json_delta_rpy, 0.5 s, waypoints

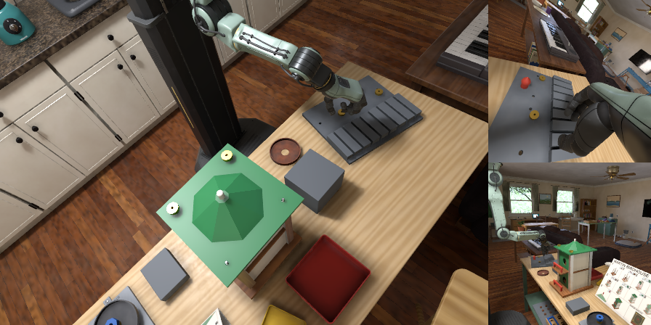R 531 64 130, 0 -1 -100, 78 63 -1, 40, tips 19 27 149, 31 86 150, 8 86 150, -13 48 80. Base. Camera 770 -559 915, -43 31 -85, 78 60 -18

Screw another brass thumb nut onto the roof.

{"arm": {"position": {"x": -25.6, "y": 67.1, "z": -64.0}, "rotation": {"roll": 0.4, "pitch": 0.1, "yaw": 13.4}, "thumb": {"thumb_x": 0.1, "thumb_y": 0.6, "thumb_z": 0.1}, "index": {"index_x": 0.0, "index_y": -0.5, "index_z": -0.2}, "middle": {"middle_x": 0.0, "middle_y": -0.1, "middle_z": -0.5}, "ring": {"ring_x": 0.0, "ring_y": 0.2, "ring_z": -0.6}}}
